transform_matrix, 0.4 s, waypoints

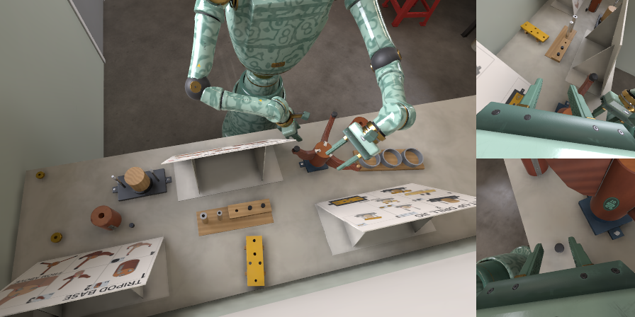R 437 29 42, 10 59 -80, 98 -17 0, 50. L 650 40 225, 19 -68 -71, -97 -26 -1, 50. Base. Camera 919 -369 966, -41 12 -91, 21 98 4
right matrix: 0.140 0.985 0.104 0.437 0.790 -0.174 0.588 0.029 0.598 0.000 -0.802 0.042; gripper: 0.050
left matrix: 0.178 -0.965 0.192 0.650 -0.687 -0.261 -0.678 0.040 0.704 -0.012 -0.710 0.225; gripper: 0.050
base: 0.000 0.000 0.000

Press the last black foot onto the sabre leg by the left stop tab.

right matrix: 0.140 0.984 0.105 0.439 0.790 -0.176 0.588 0.029 0.597 0.001 -0.802 0.035
left matrix: 0.177 -0.965 0.192 0.650 -0.687 -0.261 -0.678 0.039 0.704 -0.012 -0.710 0.225
